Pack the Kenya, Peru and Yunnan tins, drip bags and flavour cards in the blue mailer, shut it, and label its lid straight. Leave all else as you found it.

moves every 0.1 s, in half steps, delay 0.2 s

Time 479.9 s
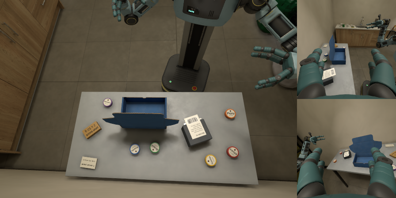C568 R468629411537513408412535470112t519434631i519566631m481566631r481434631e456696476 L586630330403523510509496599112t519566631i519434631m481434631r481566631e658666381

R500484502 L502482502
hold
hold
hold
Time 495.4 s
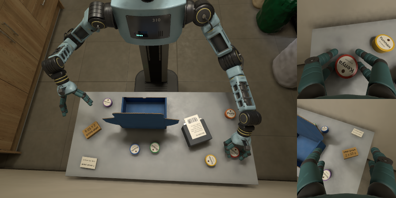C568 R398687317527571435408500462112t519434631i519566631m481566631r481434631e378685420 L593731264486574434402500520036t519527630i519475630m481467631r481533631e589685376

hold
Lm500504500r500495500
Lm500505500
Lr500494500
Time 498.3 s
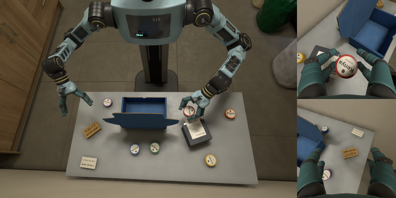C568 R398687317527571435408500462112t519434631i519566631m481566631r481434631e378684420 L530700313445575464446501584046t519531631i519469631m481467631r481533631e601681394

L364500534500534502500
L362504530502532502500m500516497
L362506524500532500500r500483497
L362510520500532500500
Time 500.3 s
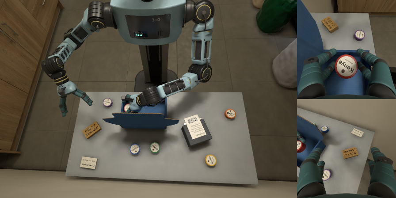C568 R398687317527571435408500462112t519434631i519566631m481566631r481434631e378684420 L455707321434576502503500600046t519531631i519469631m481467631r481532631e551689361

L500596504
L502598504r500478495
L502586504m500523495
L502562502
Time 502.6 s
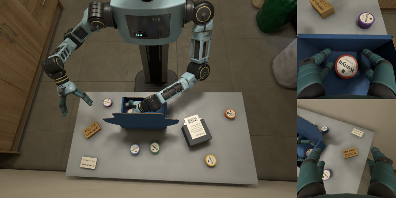C568 R398687317527571435408500462112t519434631i519566631m481566631r481434631e378684420 L454731322435576502503500600072t519544631i519456631m481458631r481542631e551695368

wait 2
L502486502
L502466502
L502436502
L502410502
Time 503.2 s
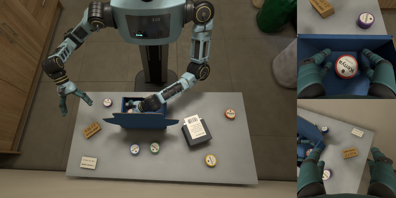C568 R398687317527571435408500462112t519434631i519566631m481566631r481434631e378684420 L454731322434576502503500600072t519544631i519456631m481456631r481544631e551695368

L520404502500498500500
L552416501500492500500
L588440503500484500500
L618458505500476500500
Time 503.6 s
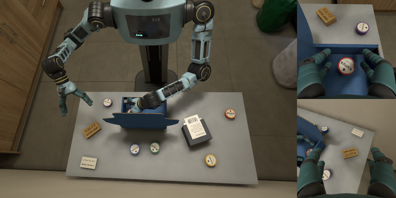C568 R398687317527571435408500462112t519434631i519566631m481566631r481434631e378684420 L455718322435576501502500600072t519544631i519456631m481456631r481544631e552693365

L636472506500472500500
L644480506500470500500e617498553
L646484504502468500500e617490561
L646486504502466500500e615482567
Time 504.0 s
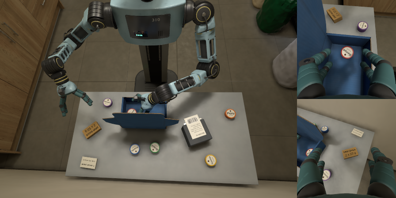C568 R398687317527571435408500461112t519434631i519566631m481566631r481434631e378684420 L471710322435575493491501600072t519544631i519456631m481456631r481544631e565693369

L646488504500464500500
L646490504500464500500
L646492504500462500500
L648496504500458500500
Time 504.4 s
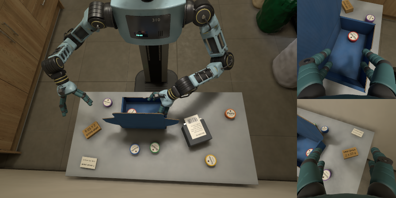C568 R398687317527571435408500461112t519434631i519566631m481566631r481434631e378685420 L495707322437575481472500596072t519544631i519456631m481456631r481544631e584691380

L646500504500454500500
L646502504500452498500
L640502504500452498500e565422599
L636504504500452498500e541440600
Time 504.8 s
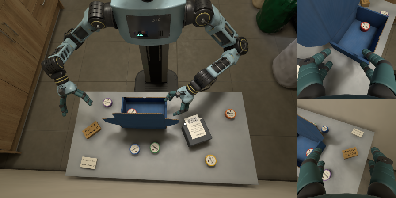C568 R398687317527571435408500461112t519434631i519566631m481566631r481434631e378685420 L519706322442575467450500587072t519544631i519456631m481456631r481544631e601683395

L630506503500450500500e515472600
L628510503500450500500e493500598
L626512503500448498500
L624514503500448498500
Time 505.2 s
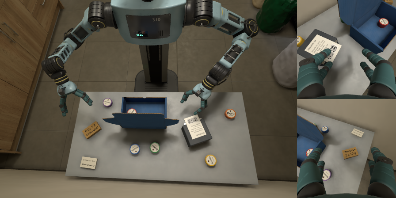C568 R398687317527571435408500461112t519434631i519566631m481566631r481434631e378684420 L541706322453575453429500571072t519544631i519456631m481456631r481544631e609672412

L620516503500448498500
L616518503500448498500
L612522503500448498500
L610524503500446498500
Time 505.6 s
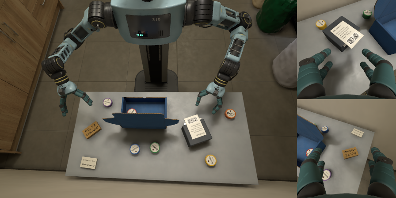C568 R398687317527571435408500462112t519434631i519566631m481566631r481434631e378684420 L561708322468575442412499548072t519544631i519456631m481456631r481544631e605676425

L612528503500450498500e474518532
L620534503500454500500e480514526
L618538501500464500500e486508518
L600536501498474498500e492504510
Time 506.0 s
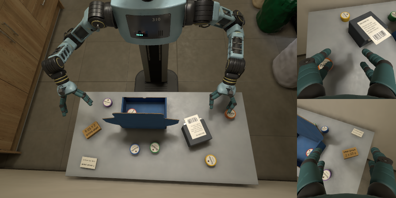C568 R398687317527571435408500462112t519434631i519566631m481566631r481434631e378684420 L579712322485575435402500521072t519544631i519456631m481456631r481544631e600680432

L570528501500484498500e494504506
L540516502e498502502
hold
hold
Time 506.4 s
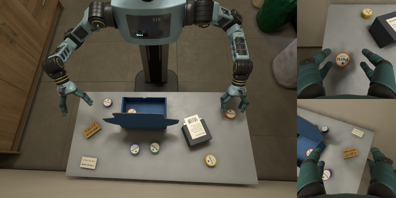C568 R398687317527571435408500462112t519434631i519566631m481566631r481434631e378684420 L596717321496574433400499505072t519544631i519456631m481456631r481544631e599681435

hold
hold
L500512496
L500526488
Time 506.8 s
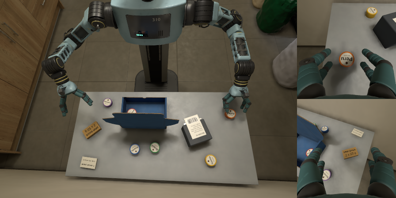C568 R398687317527571435408500462112t519434631i519566631m481566631r481434631e378684420 L598718321498575433400500503072t519544631i519456631m481456631r481544631e599681434

L502540482
L502548478
L502546480
L500542484
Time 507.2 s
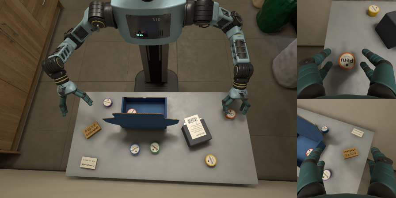C568 R398687317527571435408500462112t519434631i519566631m481566631r481434631e378684420 L598723319498575433400500503072t519544631i519456631m481456631r481544631e599682433

L500534490
L500528496
L500516498
hold
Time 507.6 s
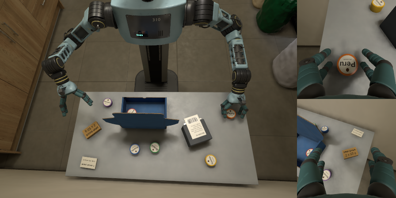C568 R398687317527571435408500462112t519434631i519566631m481566631r481434631e378684420 L599730316498575433400500503072t519544631i519456631m481456631r481544631e598684430

hold
hold
Lt500495500i500506500m500506500r500494500
Lt500488500i500512500m500512500r500488500
Lt500488500i500512500m500512500r500488500
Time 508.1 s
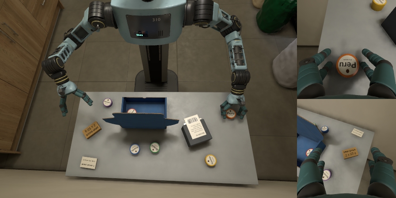C568 R398687317527571435408500462112t519434631i519566631m481566631r481434631e378684420 L599731316498575433400500503072t519544631i519456631m481456631r481544631e598685429

Lt500498500i500505500m500505500r500495500
Lt500495499i500510499m500510499r500490499
Lt500492499i500513498m500514498r500485498
Lt500492499
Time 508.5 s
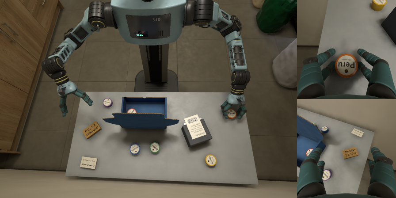C568 R398687317527571435408500462112t519434631i519566631m481566631r481434631e378684420 L599731316498575433400500503051t519534631i519466631m481465631r481535631e598685429

Lt500501501i500497501m500503500r500498500
Lt500504501r500498500
Lm500504500r500497500
Li500496500m500505500r500496500
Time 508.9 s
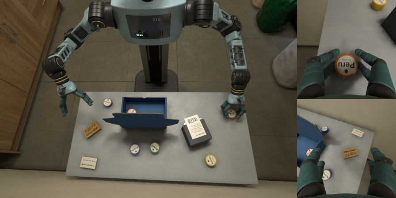C568 R398687317527571435408500462112t519434631i519566631m481566631r481434631e378684420 L599731316498575433400500503038t519529631i519474631m481466631r481534631e598685429

Lr500495500
Lm500506500
Lm500507499r500494499
L500496502r500493499
L500482500
L496462500m500508498r500492499e510488500
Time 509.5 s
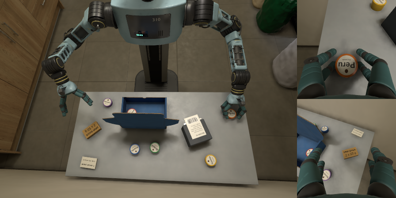C568 R398687317527571435408500462112t519434631i519566631m481566631r481434631e378684420 L599731316498575433400500503046t519531631i519469631m481466632r481534632e598685429

L478436496502500500500e516486492
L454418491506500500500r500491498e520486478
L424414485508500500500m500509498e520492460
L400422483508500500500m500509499r500490498e519494446
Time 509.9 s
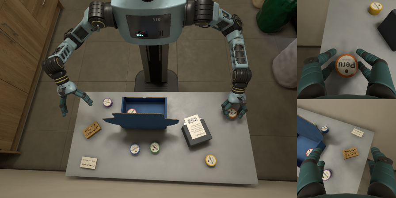C568 R398687317527571435408500462112t519434631i519566631m481566631r481434631e378684420 L597725316498575434400500503046t519531631i519469631m481467631r481534631e599683429

L382436485508500500500m500510499
L372448489508500500500r500489499
L368458493506500500500m500511499
L366466496506500500500
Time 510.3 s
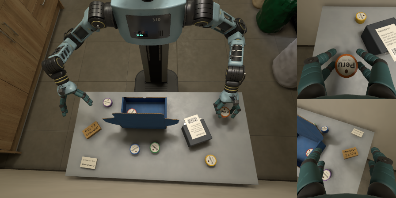C568 R398687317527571435408500462112t519434631i519566631m481566631r481434631e378684420 L581713313498578438400500503046t519531631i519469631m481466631r481533631e602682421

L364472498m500512498r500488498
L362476500504502502500
L360480502502502502500m500513498
L358484506r500487498
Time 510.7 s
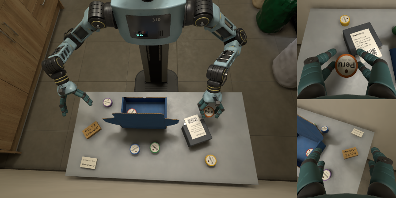C568 R398687317527571435408500462112t519434631i519566631m481566631r481434631e378684420 L559707312499580440400501502046t519531631i519469631m481467631r481533631e601685407

L358486508e417544415
L358488510498502502500m500514498r500486498e409540421
L360492510496502502500e405534429
L360496512494502502500e399530439
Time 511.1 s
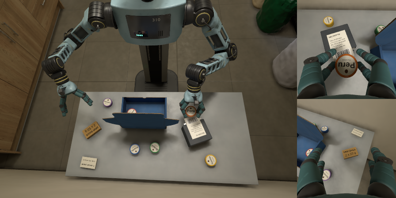C568 R398687317527571435408500462112t519434631i519566631m481566631r481434631e378684420 L536705312499581441400501503046t519531631i519469631m481467631r481533631e590693392

L360498514494500500500m500515497r500485497e395524447
L362500516492500500500e393518455
L362502516492500502500m500516497e396514463
L370506515492502502500r500484497e402510471
